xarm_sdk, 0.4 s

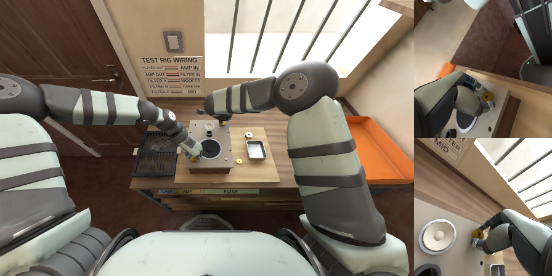R 575 -77 125, 0 0 -100, 88 -47 0, 10, tips 13 23 104, 13 55 105, 6 37 59, -8 34 52. L 379 56 124, -1 1 -100, 42 91 0, 11, tips 12 -22 104, 13 -55 105, 6 -36 61, -8 -34 55. Base. Head 0 55. Camera 128 1 636, 57 0 -82, 0 -100 0
right.set_servo_cartesian([575.0, -77.1, 124.7, 179.9, 0.0, 61.8])
right.set_gripper_position(108)
right.move_thumb(13.5, 22.9, 104.0)
right.move_index(12.6, 54.7, 105.0)
right.move_middle(5.7, 36.7, 59.1)
right.move_ring(-8.2, 33.9, 52.5)
left.set_servo_cartesian([379.2, 55.9, 124.3, 179.8, -0.5, 155.4])
left.set_gripper_position(114)
left.move_thumb(12.2, -22.2, 104.0)
left.move_index(13.3, -54.9, 105.0)
left.move_middle(5.6, -36.4, 61.3)
left.move_ring(-8.2, -33.7, 54.6)
base.move(0.0, 0.0, 0.0)
head.move(0.1, 55.0)

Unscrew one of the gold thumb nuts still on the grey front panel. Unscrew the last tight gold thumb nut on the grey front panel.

right.set_servo_cartesian([574.9, -77.3, 125.9, 179.8, -0.1, 107.9])
right.set_gripper_position(0)
right.move_thumb(13.6, 36.0, 100.4)
right.move_index(14.6, 41.7, 101.0)
right.move_middle(5.7, 36.7, 56.5)
right.move_ring(-8.2, 33.9, 50.5)
left.set_servo_cartesian([379.1, 56.6, 124.2, 179.2, 0.0, 201.5])
left.set_gripper_position(0)
left.move_thumb(14.2, -34.7, 101.0)
left.move_index(14.3, -41.9, 100.9)
left.move_middle(5.6, -36.5, 56.9)
left.move_ring(-8.2, -33.8, 51.0)
